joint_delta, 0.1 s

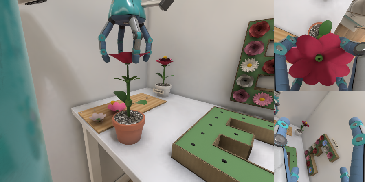R joints 53 54 4 115 -76 61 -92, 447 -180 479, 38 92 -7, 92 -38 -7, 126, tips 0 -73 123, 72 0 123, 0 72 123, -72 0 123. L joints 83 96 -58 135 -67 92 -44, 308 328 233, 0 1 -100, -25 -97 -1, 85, tips 0 50 123, 49 0 123, 0 -49 122, -49 0 123. Torso joints 384. Base. Head 52 17. Camera 136 73 240, 59 75 -30, 78 -62 0

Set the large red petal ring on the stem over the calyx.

L492499497505491492502498t500499500i500500500m500500500r500500500 B500500500
